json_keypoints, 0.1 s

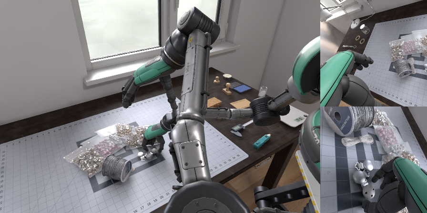R 541 -228 17, 1 -1 -100, 99 17 0, 26, tips 15 18 124, 15 74 125, 6 44 74, -10 40 66, -22 39 59. L 480 -46 387, 0 0 -100, -100 0 0, 96, tips 15 12 123, 21 -106 124, 4 -106 125, -13 -107 122, -28 -104 102. Camera 340 384 679, 22 -80 -56, -97 -26 -1
{"right": {"points": [540.7, -226.4, 136.6, 519.0, -231.6, 16.5, 563.9, -223.9, 16.7], "thumb": [14.6, 18.3, 124.3], "index": [15.0, 73.9, 125.3], "middle": [6.0, 43.8, 74.0], "ring": [-10.2, 39.9, 65.9], "little": [-21.6, 38.7, 59.4]}, "left": {"points": [479.6, -45.4, 507.2, 421.6, -45.7, 387.2, 537.6, -45.7, 387.2], "thumb": [15.1, 12.0, 123.1], "index": [21.1, -105.7, 124.2], "middle": [4.0, -106.3, 125.3], "ring": [-12.5, -106.8, 121.6], "little": [-28.1, -104.4, 102.2]}}

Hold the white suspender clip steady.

{"right": {"points": [540.9, -226.8, 128.2, 517.9, -232.2, 8.4, 562.2, -224.6, 8.0], "thumb": [14.7, 19.7, 124.3], "index": [14.1, 76.3, 125.4], "middle": [6.0, 44.0, 74.1], "ring": [-10.3, 40.0, 65.9], "little": [-21.4, 38.7, 59.3]}, "left": {"points": [481.6, -46.2, 506.5, 423.4, -46.4, 386.6, 539.4, -46.4, 386.4]}}
